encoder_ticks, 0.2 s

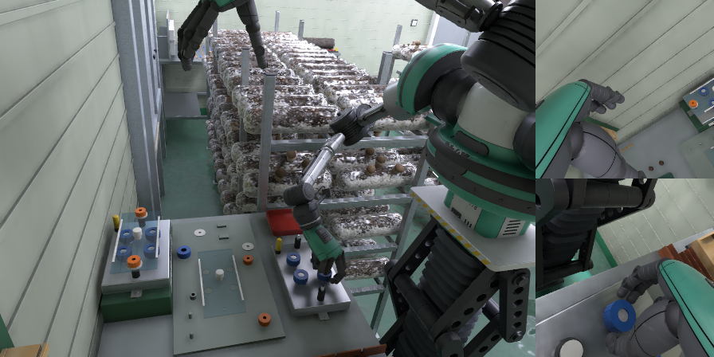R joints 23 51 -59 106 85 -70 -84, 258 -125 54, -1 0 -100, -54 84 0, 44, tips 14 17 124, 24 76 125, 6 77 125, -10 40 62, -21 39 57. L joints 121 5 -85 61 -98 91 -124, 533 -50 605, 0 0 -100, -100 0 0, 96, tips 15 12 123, 21 -106 124, 4 -106 125, -13 -107 122, -28 -104 102. Torso joints 447. Base. Camera 603 526 720, -22 -85 -48, -97 22 6
2314,2623,1381,3259,3010,1248,1089,44,14,17,124,24,76,125,6,77,125,-10,40,62,-21,39,57,3420,2108,1081,2745,935,3082,633,96,15,12,123,21,-106,124,4,-106,125,-13,-107,122,-28,-104,102,447,0,0,2048

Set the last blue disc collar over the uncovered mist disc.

2302,2637,1391,3278,3008,1272,1123,44,15,17,124,24,76,125,6,77,125,-10,39,65,-21,39,59,3420,2108,1081,2746,935,3082,633,96,15,12,123,21,-106,124,4,-106,125,-13,-107,122,-28,-104,102,447,0,0,2048
